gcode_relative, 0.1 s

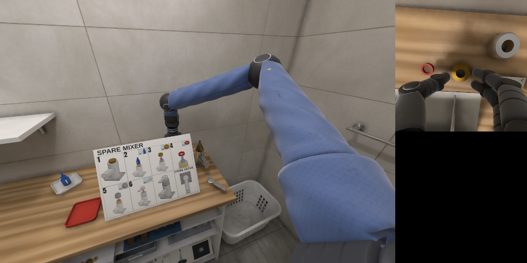R 822 -267 55, 1 1 -100, -17 -99 -1, 48, tips 0 -36 177, 15 34 178, -15 34 178. Base. Camera 137 -50 615, 77 -43 -48, -49 -87 0

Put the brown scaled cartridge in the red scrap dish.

G91 G1 X-4.8 Y-9.2 Z19.2 A-0.3 B-0.1 C0.0 S28.3
M100 (index) 0.0 -1.2 0.0
M100 (middle) 0.0 -1.2 0.0
